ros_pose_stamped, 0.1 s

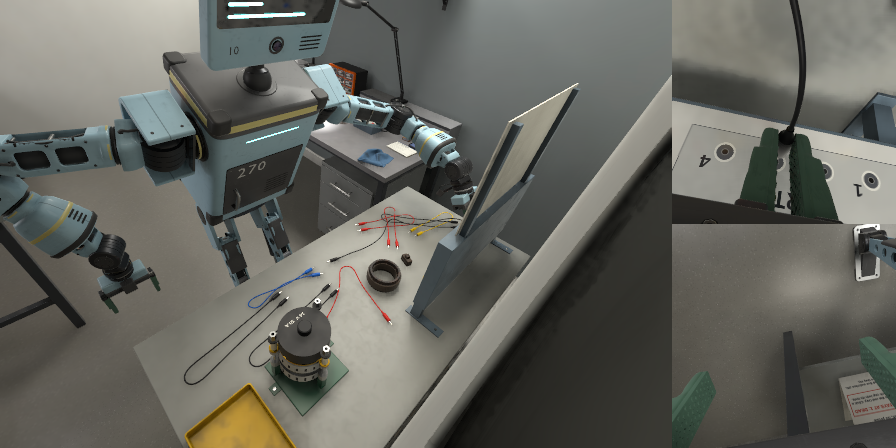R 29 -446 716, -1 2 -100, 0 100 2, 110. L 583 549 864, 57 0 -82, 0 100 0, 11. Base. Camera 809 -444 1563, -50 56 -66, 69 72 9
right_pose: {position: {x: 0.0292, y: -0.4463, z: 0.7156}, orientation: {x: 0.001, y: -1.000, z: -0.010, w: 0.003}}
right_gripper: {position: 0.1100}
left_pose: {position: {x: 0.5832, y: 0.5491, z: 0.8639}, orientation: {x: -0.001, y: 0.954, z: 0.002, w: 0.301}}
left_gripper: {position: 0.0107}
base: {forward: 0.0000, left: 0.0000, turn_left: 0.000}

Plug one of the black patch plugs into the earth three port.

right_pose: {position: {x: 0.0295, y: -0.4464, z: 0.7155}, orientation: {x: 0.001, y: -1.000, z: -0.010, w: 0.004}}
left_pose: {position: {x: 0.5921, y: 0.5491, z: 0.8639}, orientation: {x: -0.004, y: 0.954, z: 0.007, w: 0.300}}
left_gripper: {position: 0.0000}
base: {forward: 0.0001, left: 0.0000, turn_left: 0.000}
